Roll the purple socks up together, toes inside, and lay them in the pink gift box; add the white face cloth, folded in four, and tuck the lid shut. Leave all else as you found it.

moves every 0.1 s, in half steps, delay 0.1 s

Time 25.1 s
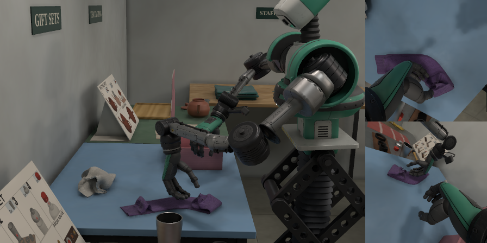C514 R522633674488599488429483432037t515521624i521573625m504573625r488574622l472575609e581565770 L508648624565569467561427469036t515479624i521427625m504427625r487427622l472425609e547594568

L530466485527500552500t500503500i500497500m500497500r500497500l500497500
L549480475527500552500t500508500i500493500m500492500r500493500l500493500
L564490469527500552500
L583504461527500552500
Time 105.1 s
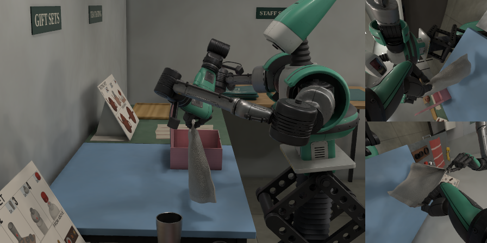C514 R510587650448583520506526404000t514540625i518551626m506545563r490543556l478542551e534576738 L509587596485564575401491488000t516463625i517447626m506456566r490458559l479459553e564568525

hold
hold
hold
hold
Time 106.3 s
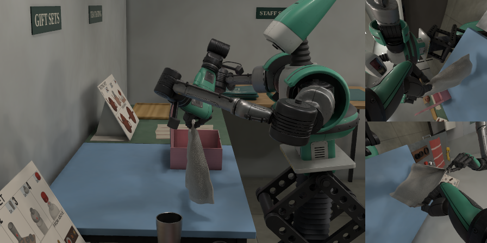C514 R510587650448583519506526404000t514540625i518551626m506545563r490543556l478542551e534576738 L509587596485564575401491488000t516463625i517447626m506456566r490458559l479459553e564568525

hold
hold
hold
hold
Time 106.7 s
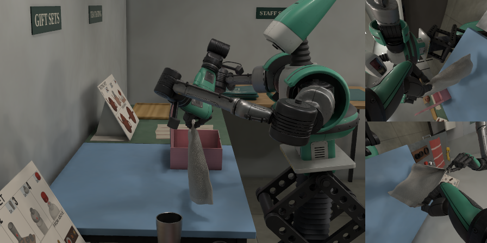C514 R510587650448583519506526404000t514540625i518551626m506545563r490543556l478542551e534576738 L509587596485564575401491488000t516463625i517447626m506456566r490458559l479459553e564568525

hold
hold
hold
hold
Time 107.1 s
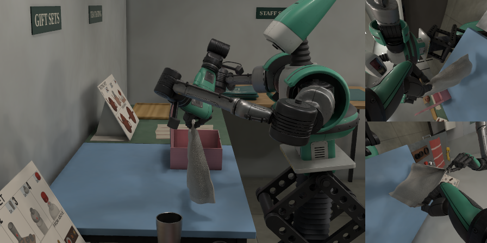C514 R510587650448583519506526404000t514540625i518551626m506545563r490543556l478542551e534576738 L509587596485564575401491488000t516463625i517447626m506456566r490458559l479459553e564568525

hold
hold
hold
hold
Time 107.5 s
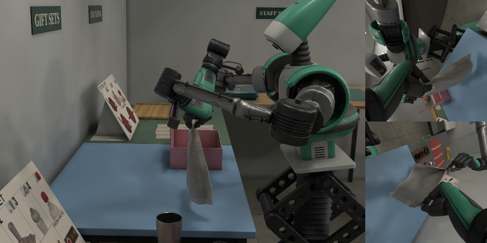C514 R510587650448583519506526404000t514540625i518551626m506545563r490543556l478542551e534576738 L509587596485564575401491488000t516463625i517447626m506456566r490458559l479459553e564568525

hold
hold
hold
hold
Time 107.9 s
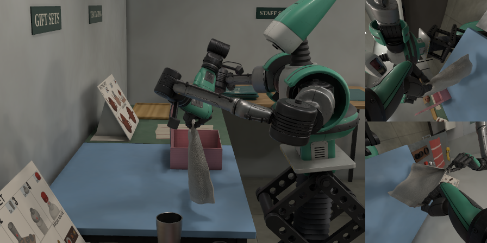C514 R510587650448583519506526404000t514540625i518551626m506545563r490543556l478542551e534576738 L509587596485564575401491488000t516463625i517447626m506456566r490458559l479459553e564568525

R487532498 L488532502
R473566497 L474564504498498498500e487508506
R459586497 L458584505493494495500
R449580499 L448578505489490494500
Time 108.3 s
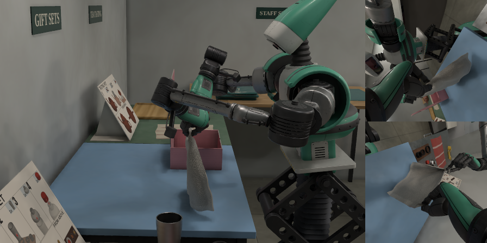C514 R507595649448583520506526404000t514539625i518551626m506545563r490543556l478542551e535579739 L506595596485565575401492487000t516463625i517447626m506456566r490458559l479459553e563569525

R439576500 L440576504486488492500t500488497i502511497r500500499
R434574503e511526504 L434572505484486491500t500487496i502512496m500499499r500500498l500499499
R425572503e508522499 L426570505483486493500t500486495i502513495m500499498
R417568504 L419566504481486495500t500485495i502516494r499499498l500499498
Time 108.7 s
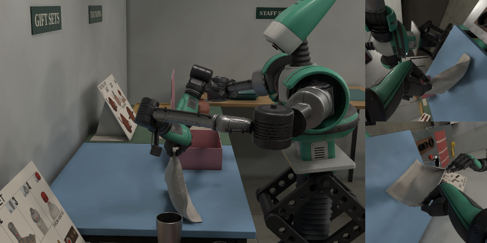C514 R494610649449583520506526404000t514539625i518551626m506545563r490543556l478542551e537586739 L493611597484572567402497480000t516462625i517447626m506456565r490458558l479459552e554572531

R415568502 L416566504481486497500t501484495i503517494m500500498
R415568502 L416566504483486497500t501484495
R415566502498498500500 L416564504484486499500e441512571
R421562503 L423560503482486499500e446508574
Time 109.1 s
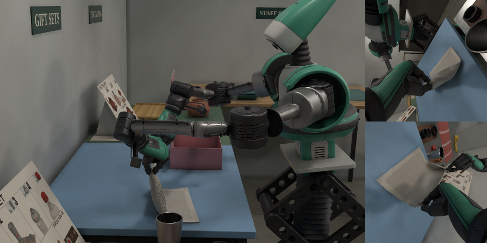C514 R477624650449584520506526404000t514540625i518551626m506545563r490543556l478542551e537591736 L476624597481580557404498472000t518463625i521448626m506455563r490457556l478458551e541576542

R450550505498500502500 L450546503481490505500t499483494
R486532502499500504500 L486530500480494514500
R532514498499500506500 L530514497480500526500
R562502495501500508500 L564502495481506532500
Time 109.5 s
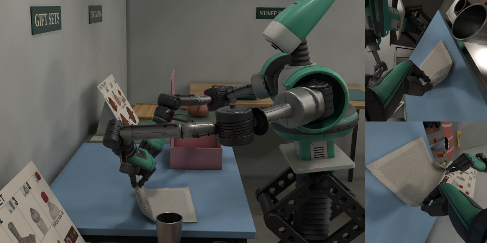C514 R469634650448583519506526404000t514540625i518551626m506545563r490543556l478542551e536594732 L468634598474585545406489467000t518463625i521448626m506455563r490457556l478458551e534577551

R579508497502500510500 L583506496484512537500
R583522498500500512500 L589520497489514542500e589486414
R579534499500500514500 L585536498491516544500
R575542499500500514500 L581542498493518544500t499482494
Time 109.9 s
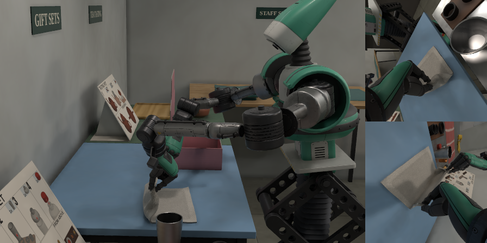C514 R484636649442579519504526404000t514540625i518551626m506545563r490543556l478542551e542597739 L483637597455580539411461476000t517463626i521449626m506455563r490457556l478458551e549574535

R567548499500500512500 L573548498495518539500
R559552498500500512500 L564550497494516538500
R550552497502500510500 L556554496494512536500t499481494i498515494
R546552498502500510500 L550554497494510536500
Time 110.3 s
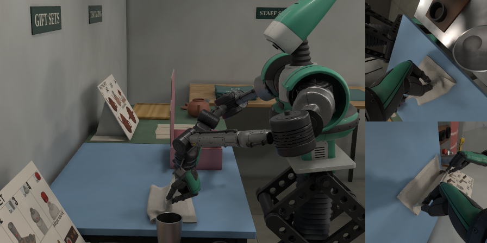C514 R497646649435573519502526404000t514540625i518551626m506545563r490543556l478542551e549603743 L495646597439567542423437488000t517464626i521449626m506455563r490457556l478458551e564575525

R532536498 L536538500496508523500i500516494
R514516500 L518514501500504510500t502482494i503514494
R502502500 Lt501486496i501511496r500500499
L500500498500500500500t499489497i496509497m500500501r501500500l500500501
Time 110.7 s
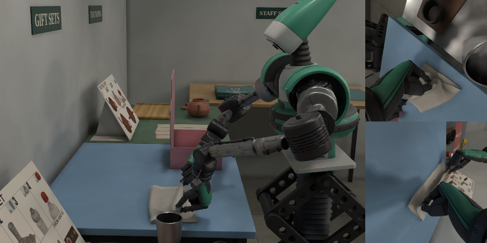C514 R502652649432571519501527404000t514540625i518551626m506545563r490543556l478542551e553608744 L501652597432559543432427492000t516462625i521448626m506455563r490457556l478458551e572575522

Lm500500502r500500501l500501501
L500500500r500501502l501501502
Lt503489497m500500502
R506504511 L504504501
R515512526 L511512504r500500501
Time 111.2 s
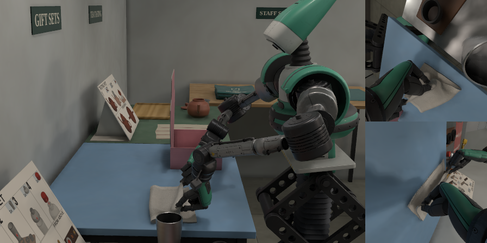C514 R502652649432571520501527404000t514540625i518551626m506545563r490543556l478542551e553608744 L501652597432559543432427493000t513463626i516448626m506455565r490458558l479459553e572575522

R517514529t503514495i501488495m500500501r500500501l500499501 L513512502t503491497i501507498m500501502r500500501l500500501
R510506521t502503498i499499499m500499505r500497503e511490518 L508504499t503499499i500498500m500501504r500501504l501501503
R502500510t501492499i497511500m500500506r501496506l501497505e502490510 L503498493t503506499i499489500m500501507l500501503
R499498506t502490499i497518501m500498508r500499506l501498508 L498498490t504507499i498484501m500500506r500500504l500500503
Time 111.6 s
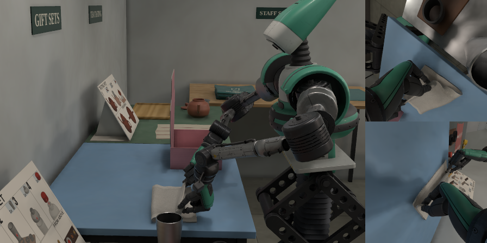C514 R504654653432571519501527404000t513538625i518551625m506544564r490542557l478541551e556607748 L503654597432559543432427493000t511464625i516448626m506456567r490458560l479459554e573576522

R499498506t502490499i497517499m500500507r500500504 L499498492t503507499i499486498m500500505r500499503l500500503
R501496506t501496500i499506499m500500505r500500502 L499498494t501502500i500496499r500500502l500500502
R509486503t500499500i500499499r500500502 L508486490t500501500i500501499r500500502
R522466498t500499500i500499500r500500502 L523470480t500501500i499500500r500501501l500501501
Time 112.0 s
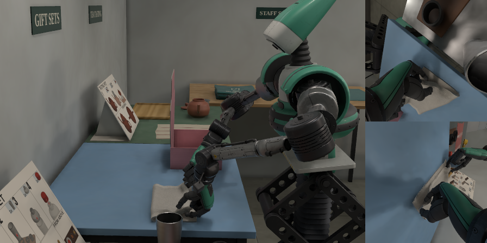C514 R504653655432571520501527404012t515529624i515567625m506544574r490540563l478539559e556605749 L503654596432559543432427493011t515471624i515434625m506457574r490458564l478460558e573575521

R530452497498502500500t500493500i500506500r500500502 L528458477502496498500t499507500i499494500r500501501
R528452499496506499500t500487500i500512500r500500502 L527458481503490493500t500513500i500488500r500501501
R517462503491510493500t500483500i500516500 L514464498504480485500t500513500i500488500l501500501
R505470507486516488500t500487500i500513500 L498472513506470479500
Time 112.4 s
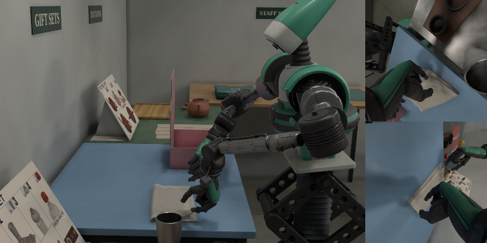C514 R509646654433572519499526403020t515523624i515572625m506544574r490540565l478539559e557604750 L507647592432560541431428490019t515477625i515429625m506457575r490460565l478461559e581572519

R496476511481522485500t500492500 L486478525509462472500
R492480512479524485500 L481482532511456468500
R490482512479524483500 L479482534510452466500i500499500
R488482512479526483500 L478482534511452468500e448500517
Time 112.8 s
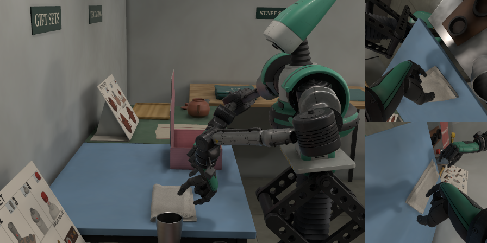C514 R509641656442580519488515402039t515510624i515584625m506544574r490540566l478539559e558603753 L506643595435570529424443468031t515485624i515421625m506457575r490460566l479461560e576573520

R486482515479526483500 L476482535513452467500
R488482514477526484500 L476484535513452467500
R488482514477526484500 L478484534512452465500
R490484514479526483500 L477482532510452466500
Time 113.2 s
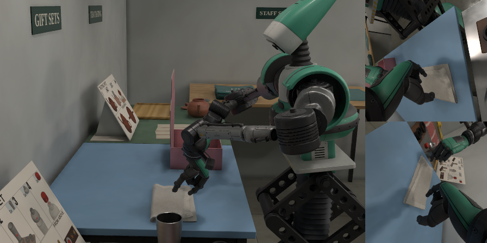C514 R508638659455588515472502404040t515509624i515584625m506544574r490540566l478539559e560602755 L502640601446583514429464440032t515486624i515421625m506457575r490460566l479461560e566573524

R490484514479524485500 L477482530511452468500
R488482514479524485500 L475484531511452468500
R488482514477526484500 L475484533513450467500
R488484514477526484500 L475484533513452467500
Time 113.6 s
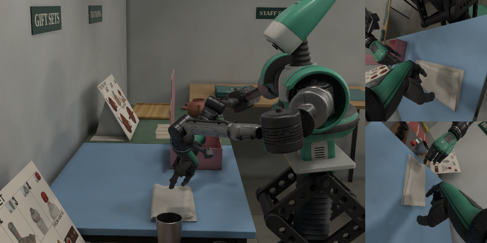C514 R506635661468594507456492411040t515509624i515584625m506544574r490540566l478539559e563600758 L498637607463593506447484417032t515486624i515421625m506457575r490460566l479461560e558574528

R489484516477526484500 L475484531511452468500e473496519
R489484516479524483500 L475486529511452468500
R491484516479524483500 L475486529511452468500
R490484514479526483500 L476488528513452467500
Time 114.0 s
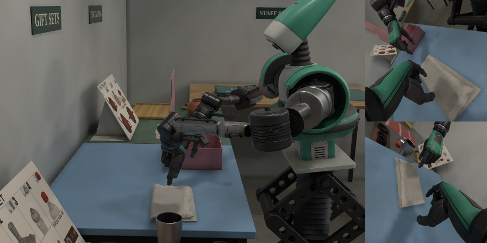C514 R504632664480598497440485422040t515509624i515584625m506544574r490540566l478539559e566599760 L493634614484599505476501403032t515486624i515421625m506457575r490460566l479461560e552574532

R492488512484520489500 L482488523510464474500
R497494505
R500498502498502498500 L498498502502496498500
hold
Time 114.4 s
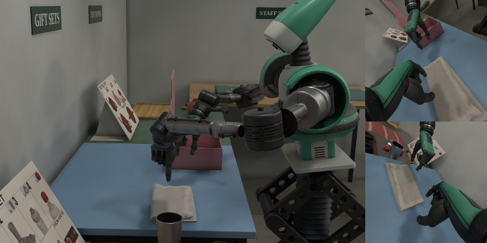C514 R503629666487598488429482432040t515509624i515584625m506544574r490540566l478539559e568598762 L490632618500600509501509400032t515486624i515421625m506457575r490460566l479461560e549575535

hold
hold
Rt500497501i501504501m500500506r500500501
Rt500491501i502511501m499503523r500499515l501497507
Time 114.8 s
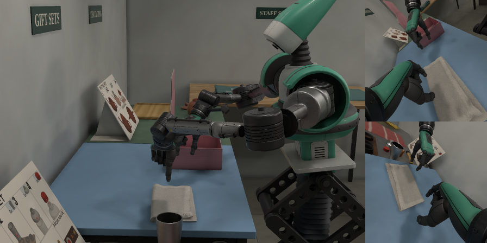C514 R503629666487598488429482432040t515509624i515585625m506544574r490540566l478539559e568598762 L490632618500600509501509400032t515486624i515421625m506457575r490460566l479461560e549575534

Rt500484500i505517500m498526543r498511540l501501528
Rt500483498i505516498m498549542r497543553l497527546
Rt500488498m499557526r496567537l492557538
Rm500534507r499549515l493558515
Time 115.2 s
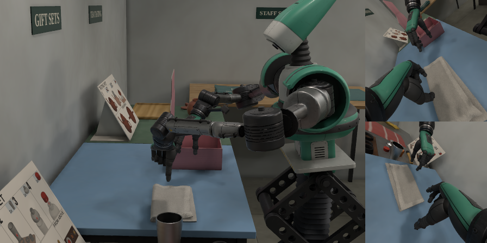C514 R503629666487598488429482432084t515492624i520604625m504578623r487564617l477550600e568598762 L490632618500600509501509400032t515486624i515421625m506457575r490460566l479461560e549575534

Rm500518500r501523500l496539495
Rr501509498l500514495
Rl500505498
Rl500502499 Lt500503501i501495501m500500505r500500502
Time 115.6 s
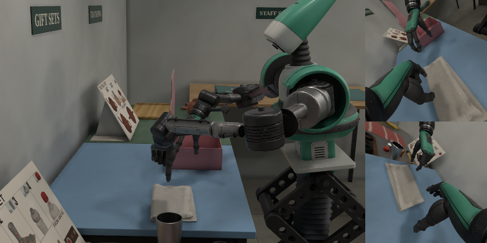C514 R503629666487598488429482432096t515488623i521605624m504605625r487604622l472602604e568598762 L490632618500600509501509400032t515486624i515421625m506457575r490460566l479461560e549575534

Rr500502500l500503498 Lt500512501i502487501m499496522r500501515l501502506
Lt500520500i505479500m498474543r498490540l500499528
Lt500522498i505480498m498450543r495456553l496474546
Li504487498m499443526r496441539l492439536
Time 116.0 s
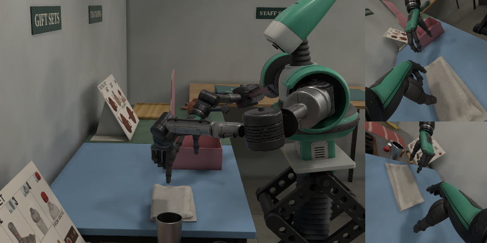C514 R503629666487598488429482432096t515488623i521605624m504606625r487607621l473602604e568598762 L490632618500600509501509400063t515501625i518403626m505444610r489458596l480464579e549575534

Lm500466507r499447514l493441515
Lm500482500r502475500
Lr501487498l500488495
Ll500494497
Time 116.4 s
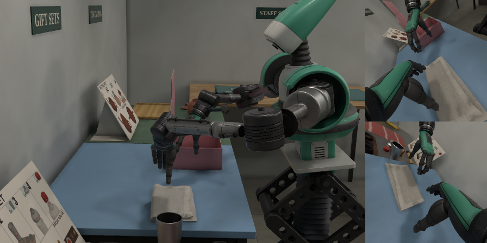C514 R503629666487598488429482432096t515488623i521605624m504606625r487607621l473602604e568598762 L490632618500600509501509400096t515512623i521396625m504396626r487398623l472401605e549575534

Lr500496499
Rt500509501i500495501m500495500r500495500l500495503 L502504502498498500500t500491501i500505501m500505500r500505499l500505502
Rt500515501i500489501m500489500r500489500l500490505 L505514507t500486502i500511501m500511500r500511500l500509504
Rt500515501i500489500m500488500r500488500l500489505 L506524513496500499500t500485501i500510500m500511500r500512500
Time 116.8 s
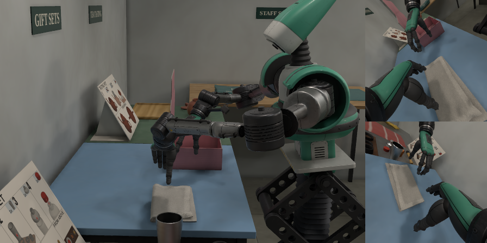C514 R503629666487598488429482432094t515493624i521601626m504603625r487604622l473598605e568598762 L490633618499600508502508400093t515507624i521400626m504397626r487397622l472401605e549575534

Rt500512500i500493499m500488500r500488500 L507530515494500499500t500489500i500506499m500511500r500512500l500505503
Rt500506500i500492499m500488500r500488500l500495501 L504530513t500490500i500507499m500512500r500512500l500509502
Rt500504500i500499500m500499500r500493500l500499500 L506530513496498501500t500490500i500511500m500512500r500512500l500510502e491500508
Rt500509500i500496500m500499500r500495500l500498500 L506530513496498501500t500495500i500511500m500511500r500505500l500505500
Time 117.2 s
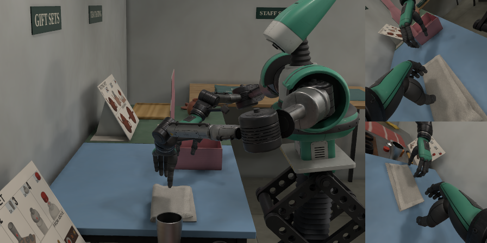C514 R503629666487598488429482432066t515507624i521589625m504587625r487588622l473588609e568598762 L491638621500600505502505400065t515491625i521411626m504412626r487413622l473413610e547576536

Rt500502500i500496500m500497500 L506528513494500501500t500497500i500504500m500505500r500505500l500498499
Rt500502500i500497500m500497500 L506528513494500501500t500502500m500500499l499496498
Rt500497500 L504528511t500497500i500502500m500501500l499500498
Ri500499500m500498500 L503526508498498500500t500500499i500502500l499496499
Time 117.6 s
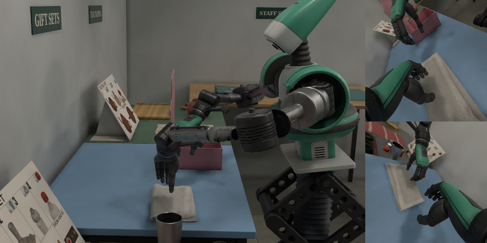C514 R503629666487598488429482432060t515511624i521586625m504586625r487585622l473587609e568598762 L492644624500600501503501400055t515488625i521418626m504419625r487419622l473418611e545577538

L503526506498500500500t500499500i500501500m500501500l500499498
L503526504498500500500t500493499i500505499m500503499l500501499
L502524502t500499500i500501500m500501500
L500522500
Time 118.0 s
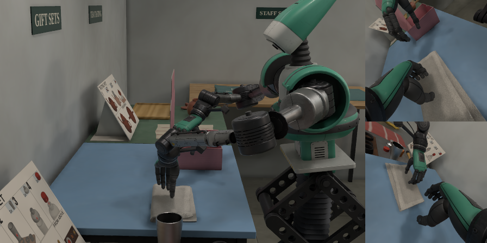C514 R503629666487598488429482432060t515510624i520585625m504584625r487585622l473587609e568598762 L493650625500600500503500400047t515484624i521422625m504421625r487420622l473418609e544579540

L500522500
L500518500
L500510500
hold
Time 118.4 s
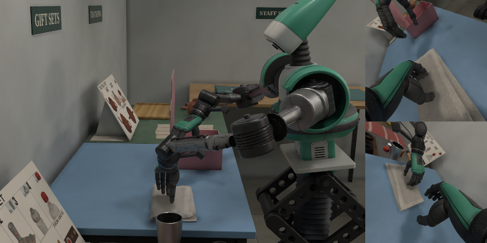C514 R503629666487598488429482432060t515510624i520585625m504584625r487585622l473587609e568598762 L493654625500600500503500400049t515485624i521421626m504421625r487420622l473418609e544581540

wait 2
L502504500
L502518500
L500526500
L500520500
